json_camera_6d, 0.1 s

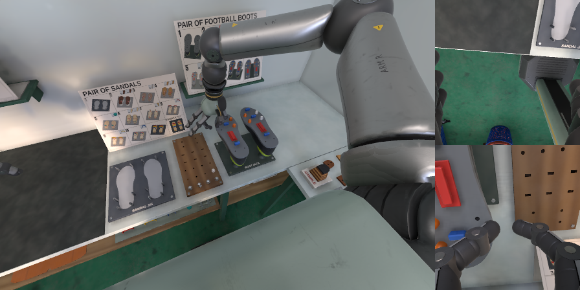R -17 -79 657, -3 60 80, -93 26 -24, 12, tips 0 -17 144, 23 101 131, 0 13 145, -23 101 130. L -539 80 349, 0 60 80, 93 -29 21, 126, tips 0 76 145, 23 -74 147, 0 -74 147, -23 -74 147. Base. Head -21 53. Camera 661, 0 -60 -80
{"right": {"position": [-0.017, -0.079, 0.657], "rotation": [0.354, 0.756, -0.551, -0.935, 0.264, -0.238], "gripper": 0.012, "thumb": [0.000, -0.017, 0.144], "index": [0.023, 0.101, 0.131], "middle": [0.000, 0.013, 0.145], "ring": [-0.023, 0.101, 0.130]}, "left": {"position": [-0.539, 0.080, 0.349], "rotation": [-0.358, -0.747, 0.560, 0.934, -0.287, 0.214], "gripper": 0.126, "thumb": [0.000, 0.076, 0.145], "index": [0.023, -0.074, 0.147], "middle": [0.000, -0.074, 0.147], "ring": [-0.023, -0.074, 0.147]}, "base": [0.000, 0.000, 0.000], "head": [-0.367, 0.926]}

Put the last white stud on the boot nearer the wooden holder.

{"right": {"position": [-0.018, -0.032, 0.629], "rotation": [0.354, 0.753, -0.554, -0.935, 0.262, -0.240], "gripper": 0.020, "thumb": [0.000, -0.020, 0.145], "index": [0.023, 0.103, 0.129], "middle": [0.000, 0.018, 0.147], "ring": [-0.023, 0.102, 0.129]}, "left": {"position": [-0.539, 0.080, 0.349], "rotation": [-0.358, -0.746, 0.561, 0.934, -0.286, 0.216], "gripper": 0.126, "thumb": [0.000, 0.076, 0.145], "index": [0.023, -0.074, 0.147], "middle": [0.000, -0.074, 0.147], "ring": [-0.023, -0.074, 0.147]}, "base": [0.000, 0.000, 0.000], "head": [-0.367, 0.926]}
